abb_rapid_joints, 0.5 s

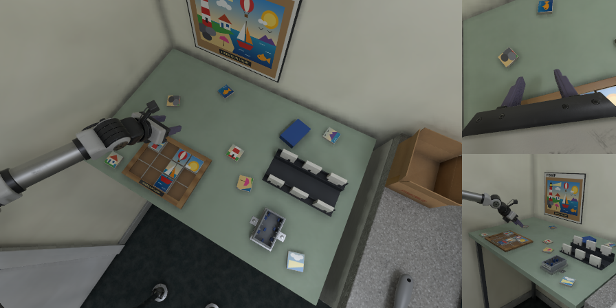R joints -74 103 104 106 98 33 -24, 832 148 915, 64 -19 -74, -28 -96 0, 60. Torso joints 630. Base. Camera 553 -167 1561, 34 12 -93, 31 -95 -1
MoveAbsJ [-73.8,102.6,104.2,106.3,98.0,33.1,-24.0], vmax, fine, tool0;
g_MoveTo 59.6;
Set_torso [630.1];
Set_base [0.0,0.0,0.0];

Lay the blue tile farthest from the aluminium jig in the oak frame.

MoveAbsJ [-52.7,94.7,100.2,79.5,84.1,37.8,-1.0], vmax, fine, tool0;
Set_base [0.2,-0.1,0.0];
